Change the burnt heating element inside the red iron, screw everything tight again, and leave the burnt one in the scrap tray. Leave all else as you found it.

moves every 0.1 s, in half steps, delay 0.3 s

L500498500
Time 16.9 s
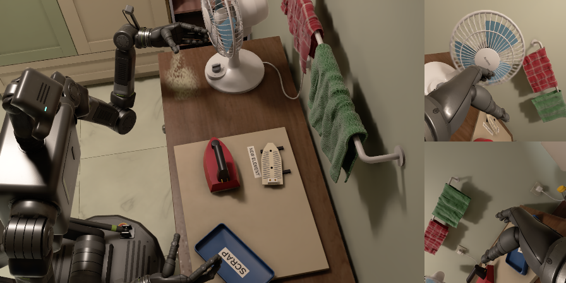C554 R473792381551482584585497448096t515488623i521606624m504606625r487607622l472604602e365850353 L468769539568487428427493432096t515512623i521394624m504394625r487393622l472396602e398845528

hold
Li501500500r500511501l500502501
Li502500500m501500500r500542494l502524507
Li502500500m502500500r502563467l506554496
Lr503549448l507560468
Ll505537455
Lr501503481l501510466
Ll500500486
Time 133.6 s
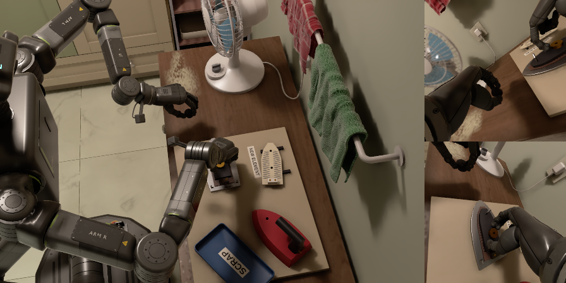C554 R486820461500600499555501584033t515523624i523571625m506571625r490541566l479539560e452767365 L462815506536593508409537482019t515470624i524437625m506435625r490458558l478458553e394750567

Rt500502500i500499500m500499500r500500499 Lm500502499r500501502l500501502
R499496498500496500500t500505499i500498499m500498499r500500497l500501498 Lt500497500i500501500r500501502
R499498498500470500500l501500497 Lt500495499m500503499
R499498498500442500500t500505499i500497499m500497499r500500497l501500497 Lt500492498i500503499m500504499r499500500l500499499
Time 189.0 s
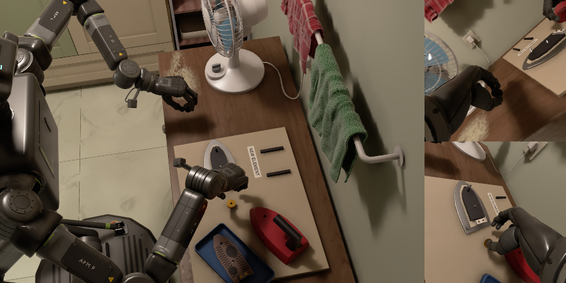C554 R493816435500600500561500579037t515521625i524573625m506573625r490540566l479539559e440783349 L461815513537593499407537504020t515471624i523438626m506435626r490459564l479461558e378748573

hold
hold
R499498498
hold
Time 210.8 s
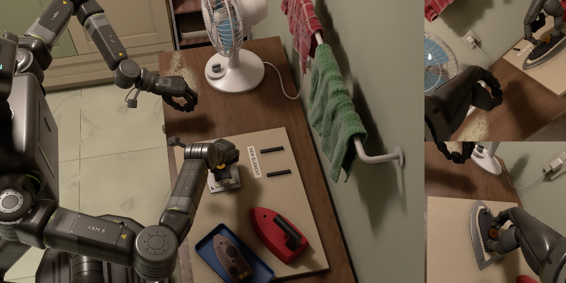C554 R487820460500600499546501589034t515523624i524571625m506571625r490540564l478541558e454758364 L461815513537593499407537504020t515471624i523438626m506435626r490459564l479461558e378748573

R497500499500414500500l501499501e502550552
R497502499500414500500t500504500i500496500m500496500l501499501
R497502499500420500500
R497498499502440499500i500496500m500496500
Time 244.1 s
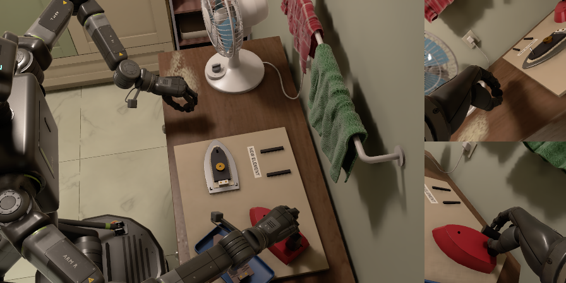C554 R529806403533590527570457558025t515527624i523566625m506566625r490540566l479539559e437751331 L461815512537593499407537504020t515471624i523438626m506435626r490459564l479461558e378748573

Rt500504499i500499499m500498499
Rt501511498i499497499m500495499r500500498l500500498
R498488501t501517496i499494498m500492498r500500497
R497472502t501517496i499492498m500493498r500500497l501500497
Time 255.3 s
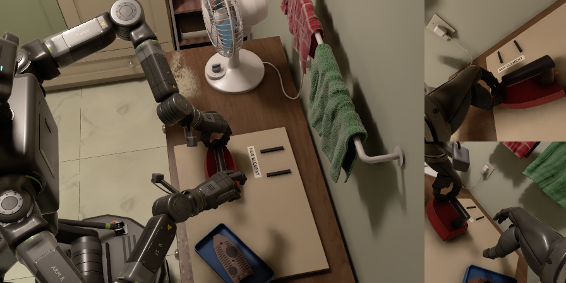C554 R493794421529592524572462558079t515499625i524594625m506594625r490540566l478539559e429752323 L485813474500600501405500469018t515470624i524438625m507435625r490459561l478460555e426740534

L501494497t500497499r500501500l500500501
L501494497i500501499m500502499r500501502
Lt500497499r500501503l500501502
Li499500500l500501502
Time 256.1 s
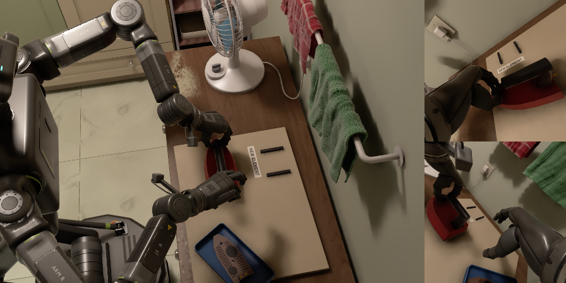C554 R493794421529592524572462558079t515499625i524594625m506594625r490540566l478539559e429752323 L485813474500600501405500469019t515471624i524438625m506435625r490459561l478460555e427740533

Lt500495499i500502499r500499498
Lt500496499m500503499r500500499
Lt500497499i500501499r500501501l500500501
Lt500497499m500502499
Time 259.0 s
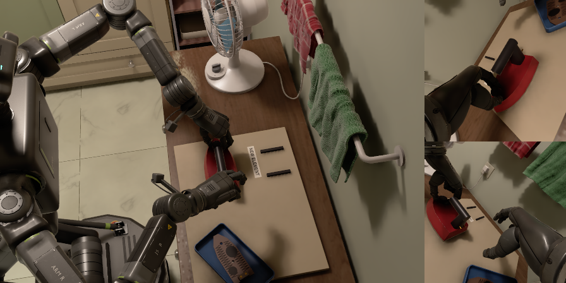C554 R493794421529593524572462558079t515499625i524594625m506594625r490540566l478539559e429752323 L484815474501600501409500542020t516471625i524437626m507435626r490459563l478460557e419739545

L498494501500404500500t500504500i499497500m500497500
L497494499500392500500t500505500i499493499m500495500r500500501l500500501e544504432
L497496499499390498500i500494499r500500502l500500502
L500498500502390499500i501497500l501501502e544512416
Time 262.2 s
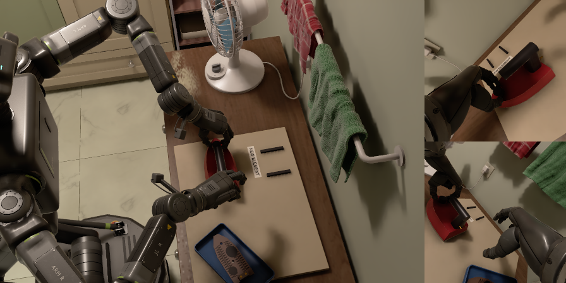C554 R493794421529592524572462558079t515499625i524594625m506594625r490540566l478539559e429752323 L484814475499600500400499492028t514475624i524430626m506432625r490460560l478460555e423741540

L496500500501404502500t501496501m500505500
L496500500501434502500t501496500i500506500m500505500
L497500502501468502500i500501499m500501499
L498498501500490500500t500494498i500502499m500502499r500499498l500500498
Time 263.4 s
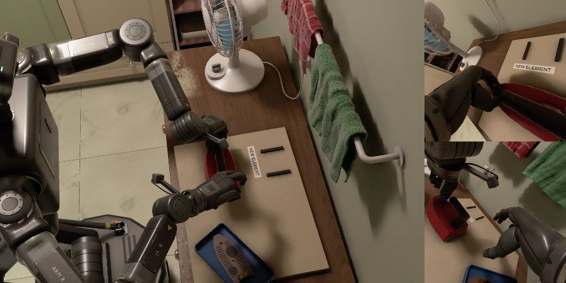C554 R493794421529592524572462557079t515499625i524594625m506594625r490540566l478539559e429752323 L485814474499600500440499420022t515471624i524435625m506434624r490460562l479460556e432746521

L497498504500618500500r499499499
L497500502500610500500r499499499e461486554
L497498502499596498500t499497500i499503500
L498496501497570499500r500499499
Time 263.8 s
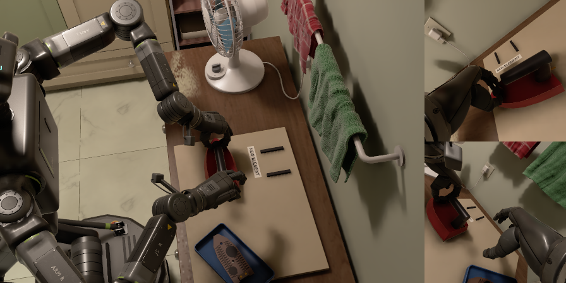C554 R493794421529592524572462558079t515499625i524594625m506594625r490540566l478539559e429752324 L485815475499600500401499486021t516471623i524435625m506434624r491459559l479460554e424742538

L499496503497538499500t500498500m500501500
Lt500497500i500505499m500502500
Lt500498500i500504499m500501500
Li500503499r500500501l500500501
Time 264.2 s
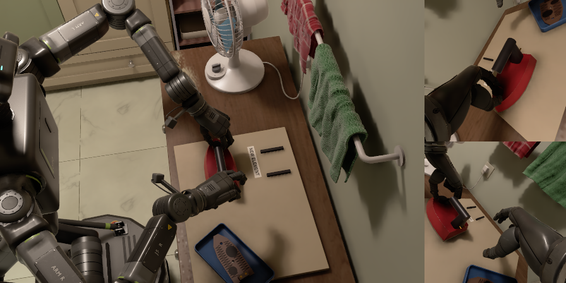C554 R493794421529593524572462558079t515499625i524594625m506594625r490540566l478539559e429752323 L484815475499600501413499548021t515470624i523434625m506434624r490458558l479459553e419740546

hold
L498496501t500499500i500501500
L497494499500498500500t500501500i500499500m500499500r500500499l500500499
L497494499500474500500i500499500
L496494500500444500500t500502500i500498500m500498500
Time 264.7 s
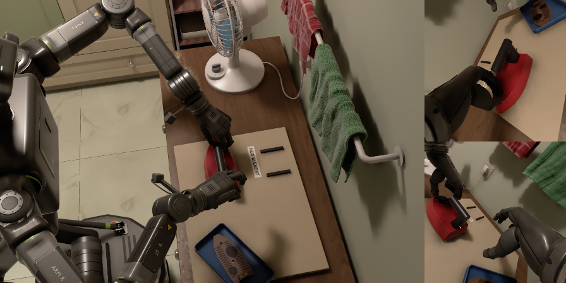C554 R493794421529592524572462558079t515499625i524594625m506594625r490540566l478539559e429752323 L485815475500600500415499553020t515470624i524434625m506435625r490458559l478459554e418740546

L497494499502414499500t500503500i500498500m500497500e520526478
L500494500501394497500t500505500i500495500m500495500r500500501l501500501
L500496500499382498500t500505500r500502503l501501504
L500498500499380498500i500498500r500503504e552514416
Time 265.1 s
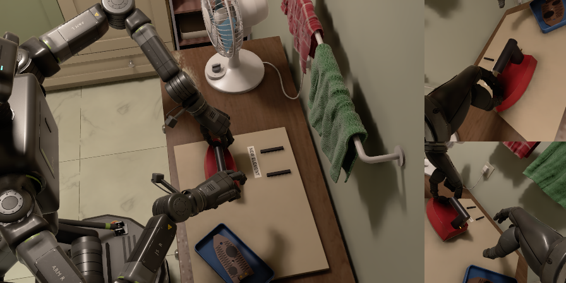C554 R493794421529592524572462558079t515499625i524594625m506594625r490540566l478539559e429752323 L484814475499600500407499537023t515472624i524433626m506433625r490458558l478459553e419740545

L497500499500380500500r500502503l500501504
L497500499503384501500t500497500i500503500m500501500r500499505l500501504e545508401
L496500500501396502500t500495500i500506500m500504500r500499504
L497500502501414502500t500495500
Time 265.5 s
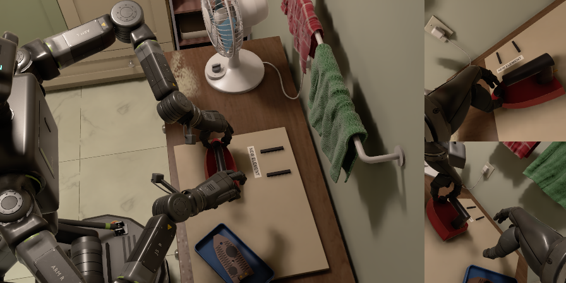C554 R493794421529593524572462558079t515499625i524594625m506594625r490540566l478539559e429752323 L485814475500600499407499463033t515477624i524428626m506429625r490460561l479460556e426745535

L497502502500446500500t500496500i500505500m500504500e514512455
L497500502500478500500t500501500m500504501
Lt501497499m501500500l500500499
L497498502500504500500t501495499i499502499m500500499r500500498l501500498
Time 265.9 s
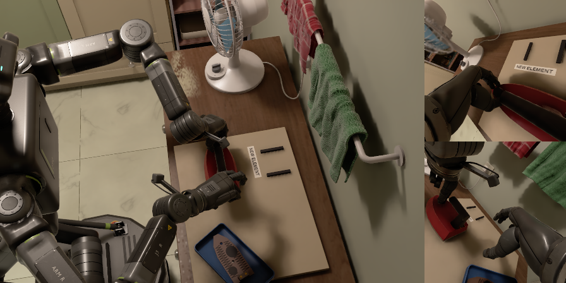C554 R493794421529592524572462557079t515499625i524594625m506594625r490540566l478539559e429752323 L485814475500600500455499411026t515474624i524433626m506432625r490460566l479461560e433748518

L498498501500528500500r500500497l501500497
L499498503500556500500t501494499i499503499m500502500r500500497
L499498503500586500500r500500497l500500497
L499498503500606500500t500494499i500504499r500500497e467474580
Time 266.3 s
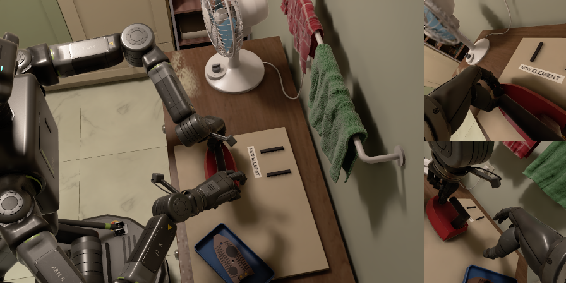C554 R493794421529592524572462558079t515499625i524594625m506594625r490540566l478539559e429752324 L484814475500600500463500407023t515473624i524436626m506434625r490460565l479461559e434748516

L497498504500618500500l500499498
L497498502500620500500r500499498e451478589
L497500502500618500500t499494499l500499499
L498498501499614498500m500501499l500499499
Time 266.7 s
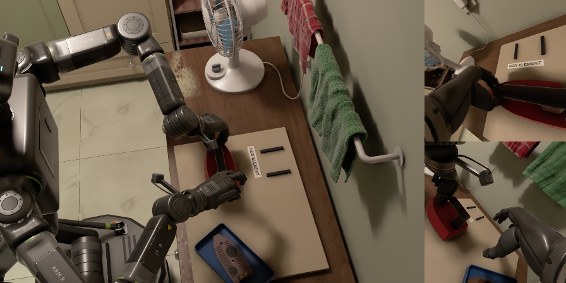C554 R493794421529592524572462558079t515499625i524594625m506594625r490540566l478539559e429752323 L485814475499600500422499438021t515472624i523436625m506435625r490460561l479461555e430745527

L497500502497602499500i499505499r499499499l500499499e465488547
L497500502497586499500t500496499i499504499
L498498501499556498500t500499500i500502500m500501500r500500499
L498496501t500501500i501500500m500500501r501501501l500501501
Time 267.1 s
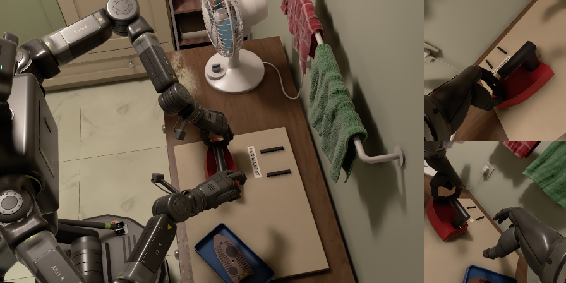C554 R493794421529592524572462558079t515499625i524594625m506594625r490540566l478539559e429752323 L485814475499600501401499514020t515470624i524435625m506435625r490459560l479460554e421742543

L498496501498482501500t501501500i500499500m500499500
L498496501498448501500t500502500i500498500m500498500
L497496499500416500500t500503500i499498500m500497500e520526478
L497494499500394500500t500505500i500496500m500495500
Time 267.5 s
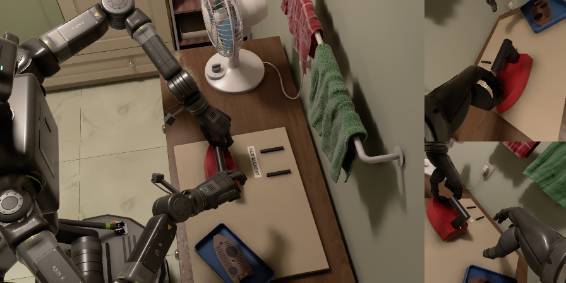C554 R493794421529592524572462558079t515499625i524594625m506594625r490540566l478539559e429752323 L485814475500600501415500553021t514471624i524435626m506435625r490459559l478459554e418740547

L500494500499382498500t501505500i500496500r500500502l500500502
L500496500501380497500l501501503
L498498501502380499500r499500502e551514407
L497500499501382502500t500497500i499503500m500501500r499500505l501500504e547504400
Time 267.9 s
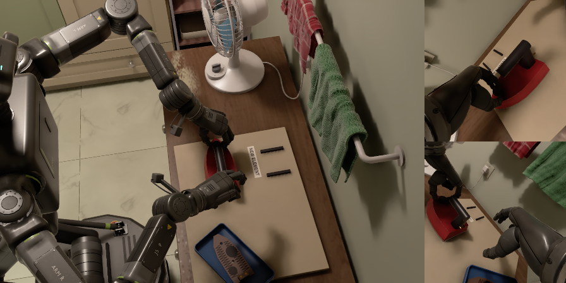C554 R493794421529592524572462558079t515499625i524594625m506594625r490540566l478539559e429752323 L484814475499600500400499506028t514474624i524431626m506431625r491460560l478460554e421744543

L497500499501394502500t500494500i499506500m500504500l500500503
L496500500501412502500i500506500
L497500502501444502500t500496500i500504500m500504500
L497500502500474500500t500499500m500500501
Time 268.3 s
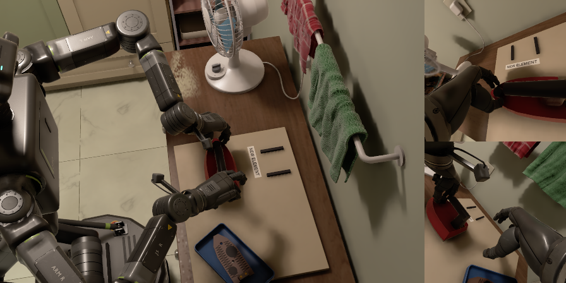C554 R493794421529593524572462558079t515499625i524594625m506594625r490540566l478539559e429752323 L485814475500600499428499431033t515477624i524429626m506429625r490460563l479461558e431747526

Lt501495499i500503499m500501500r500500499l500500499
L497498504500502500500t501494498m500501499r500500497l501500497
L499498503500526500500t501493498i500504499m500503499e496486514
L499498503502554499500i499504499r500500497l501500497
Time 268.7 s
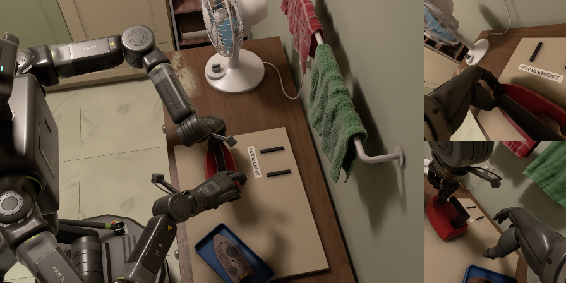C554 R493794421529592524572462557079t515499625i524594625m506594625r490540566l478539559e429752323 L485814474499600500463499407024t515473625i524435626m506433625r490460566l479461560e434750517

L499498503500584500500r500500497l500500497
L497498504500606500500r500500497e469476579
L497498504500616500500t500494499r500499497l500499498
L497498502500618500500e453482588
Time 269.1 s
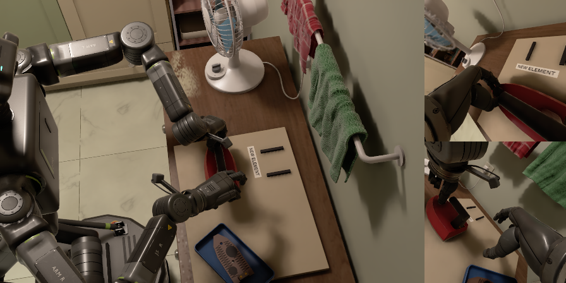C554 R493794421529592524572462557079t515499625i524594625m506594625r490540566l478539559e429752323 L485814474500600500449500414021t515472624i524436625m506435625r490460563l479461557e433748520

L497498502500618500500t499494499l500499499
L497500502499616498500e455488567
L497500502497606499500r500499499l500499499
L497498502498590501500
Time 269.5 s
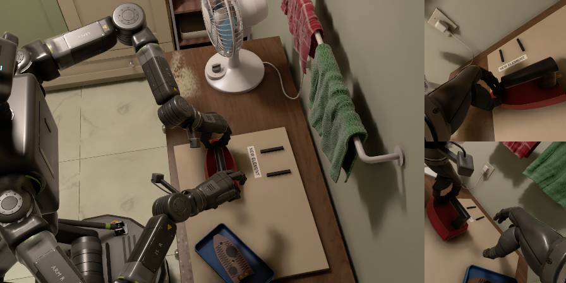C554 R493794421529592524572462558079t515499625i524594625m506594625r490540566l478539559e429752324 L485814475499600501404499473020t516471624i524436625m506435625r490459559l479460554e426744536

L498498501499560498500
L498498501499528498500
hold
hold
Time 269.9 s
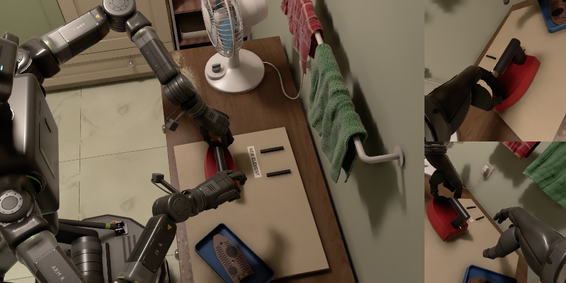C554 R493794421529592524572462558079t515499625i524594625m506594625r490540566l478539559e429752323 L484814475499600501410499543020t515470624i524435626m506435625r490459559l478459553e419742546

Lt500496499m500502499
Lt500498500i500502500m500501500
L498498501t500501500i500499500m500499500
Li500499500
Lt500502500i500498500m500498500
Lt500502500i500498500m500497500
Lt500504500i500496500m500496500
Lt500505500i500495500m500496500r500501503l500501502
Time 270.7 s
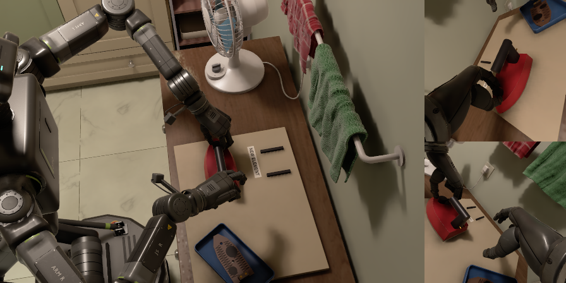C554 R493794421529592524572462558079t515499625i524594625m506594625r490540566l478539559e429752323 L485814475500600501415499553023t514472624i524434626m506434625r490458558l478459553e418742547

Lr500501505l501502503
Ll500501502
Lt501501500r500500504l500500502
L498496501500480500500l500500502
L497496502500450500500r500500502
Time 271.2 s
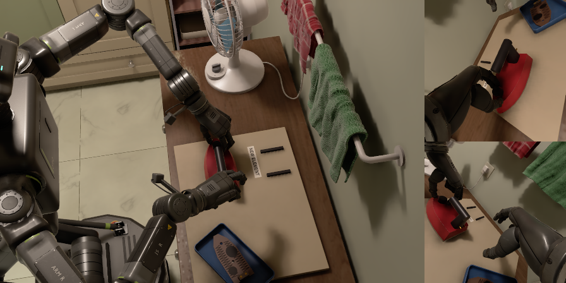C554 R493794421529592524572462558079t515499625i524594625m506594625r490540566l478539559e429752323 L485814475500600501415499553033t514477624i524429626m507429625r490459561l478460555e418742547

L497494499500418500500l500500502
L500494500499398498500
L499496498499386498500
L498498501500380500500l501500501e551516419
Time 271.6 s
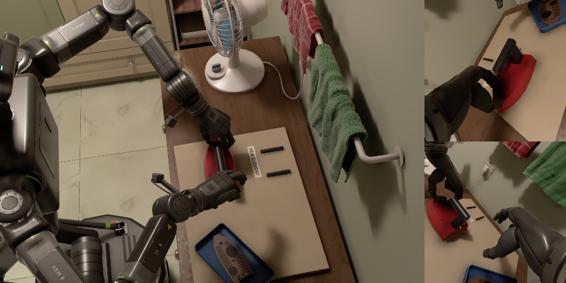C554 R493794421529592524572462558079t515499625i524594625m506594625r490540566l478539559e429752323 L484814475499600501408499540034t515477624i524428626m507429625r490459565l478460557e419742546

L498498501502380499500
L498500501502382499500i500502499l501501501e546518403
L497502499501392502500t500496500i500506499m500504500
L496502500501408502500i500505500
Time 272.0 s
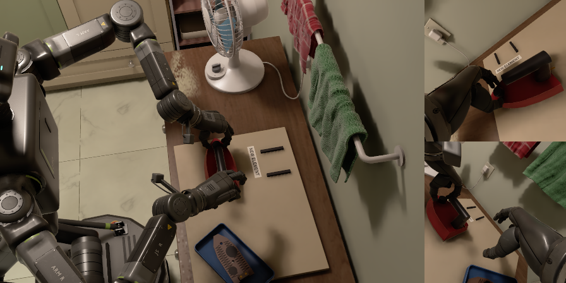C554 R493794421529592524572462558079t515499625i524594625m506594625r490540566l478539559e429752323 L485814475499600499406499467034t515478624i524428626m507429625r490460566l478460559e426745536

L496500500501440502500t500496500i500504500m500504500
L497500502500474500500t500496500i500503500m500504500
L497498502500494500500t500499500i500501500m500501500
Lt500497499i500501500m500501500r500500499l500500499
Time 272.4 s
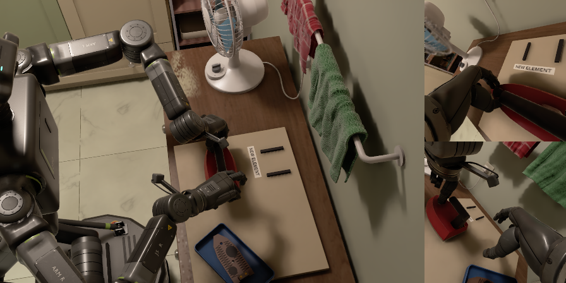C554 R493794421529593524572462557079t515499625i524594625m506594625r490540566l478539559e429752323 L485814475500600500453499412027t515475624i524433625m506432625r490460566l479461560e433750519

L498498501500522500500t500496499i500501500r500500497l500500497
L499498503500550500500t500495499i500503500m500502500e490482535
L497498504500582500500t500497500i500502500m500501500r500500497l500500497
L497498504500602500500r500499498l500499498e469474579
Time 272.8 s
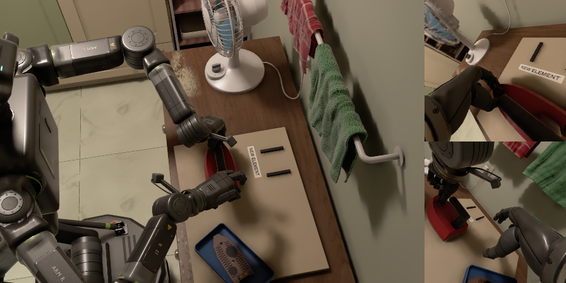C554 R493794421529592524572462558079t515499625i524594625m506594625r490540566l478539559e429752324 L485814475500600500463500407023t515473624i524435625m506434625r490460566l479461559e434751516

L497500504500616500500t500495499i499502499m500502499r500499498
L497498504500618500500t500494498i499503499l500499499e453480588
L497500502500618500500t499493498r499499498l500499499
L497498502499616498500t499494499i500504499m500502500l500499498e452486570
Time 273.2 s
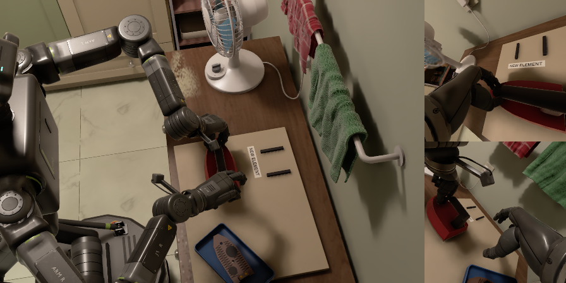C554 R493794421529592524572462558079t515499625i524594625m506594625r490540566l478539559e429752323 L485814474499600500424500435021t516472624i524436625m506435625r490459562l479461556e430747527

L497498502497608499500r500499498
L497498502498594501500t500495499
L498498501499564498500t500498500i499502500m500501500
L498496501t500501500i499500500m500500499r500500501l500500501
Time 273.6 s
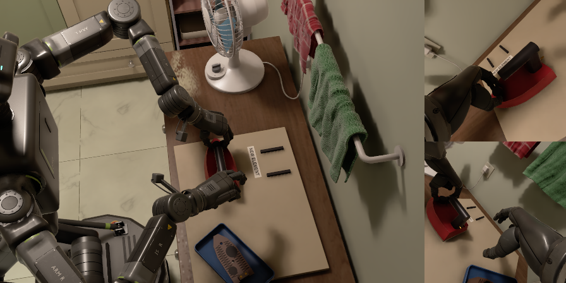C554 R493794421529592524572462558079t515499625i524594625m506594625r490540566l478539559e429752323 L485815475499600501400499509020t516471624i524436625m506436625r490458560l478459554e421744543

L497496502497490499500t500501500i500499500m500499500
L497496502498454501500t500502500i500498500m500498500e509496488
L497496499500422500500t500503500i500498500m500498500e518510479
L499494498500400500500t500504500i500497500m500497500
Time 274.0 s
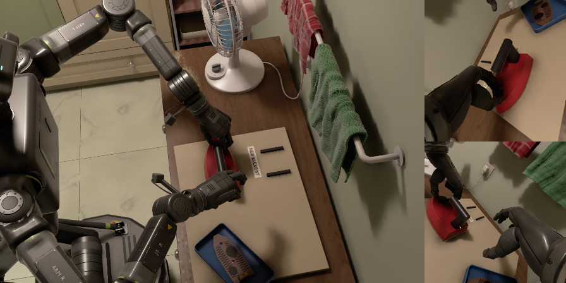C554 R493794421529592524572462558079t515499625i524594625m506594625r490540566l478539559e429752323 L485815475500600501415500553021t516471624i524435626m507436625r490458559l478459553e418743547

L499494498500386500500t500504500i500496500m500495500r500501503l500501502
L500494500502380499500t500503500r500502503l501502503e550514422
L500498500502380499500t500502500r500502503
L498500501502380499500t500499500i500502500m500501500r500501504l501501504e546518406
